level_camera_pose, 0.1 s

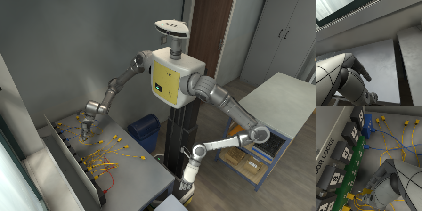R -455 989 901, 2 69 -73, -52 63 58, 5, tips 16 35 135, 17 64 136, 7 49 68, -11 47 60. L 181 1028 612, -17 98 5, 30 0 95, 18, tips 15 -27 135, 16 -75 136, 7 -47 80, -11 -43 72. Base. Camera 1146, 3 61 79, 100 -4 0
R386747475502569427448563558005t500500500i500500500m500500500r500500500 L545757403483598505530500595018t500500500i500500500m500500500r500500500 B500500500

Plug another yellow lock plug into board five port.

R385759473500568427451564559000t502521493i504479492
